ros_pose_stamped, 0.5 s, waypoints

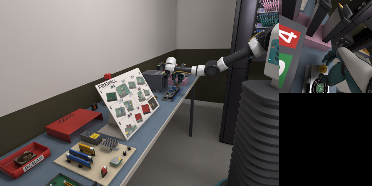R 482 -538 55, 0 0 -100, -66 -76 0, 32, tips 16 23 124, 24 71 125, 6 70 125, -9 40 59, -21 40 54. Base. Camera 563 854 479, 17 -92 -34, -99 -16 -6
pose: {position: {x: 0.4816, y: -0.5382, z: 0.0551}, orientation: {x: -0.937, y: 0.350, z: -0.001, w: 0.000}}
gripper: {position: 0.0320}
thumb: {thumb_x: 0.0158, thumb_y: 0.0234, thumb_z: 0.1240}
index: {index_x: 0.0240, index_y: 0.0708, index_z: 0.1249}
middle: {middle_x: 0.0061, middle_y: 0.0700, middle_z: 0.1249}
ring: {ring_x: -0.0092, ring_y: 0.0404, ring_z: 0.0586}
little: {little_x: -0.0212, little_y: 0.0397, little_z: 0.0537}
base: {forward: 0.0000, left: 0.0000, turn_left: 0.000}

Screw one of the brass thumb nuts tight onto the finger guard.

pose: {position: {x: 0.4832, y: -0.5380, z: 0.0547}, orientation: {x: -0.937, y: 0.349, z: -0.001, w: 0.001}}
gripper: {position: 0.0339}
thumb: {thumb_x: 0.0149, thumb_y: 0.0224, thumb_z: 0.1240}
index: {index_x: 0.0240, index_y: 0.0710, index_z: 0.1249}
middle: {middle_x: 0.0061, middle_y: 0.0716, middle_z: 0.1248}
ring: {ring_x: -0.0099, ring_y: 0.0397, ring_z: 0.0654}
little: {little_x: -0.0216, little_y: 0.0393, little_z: 0.0582}
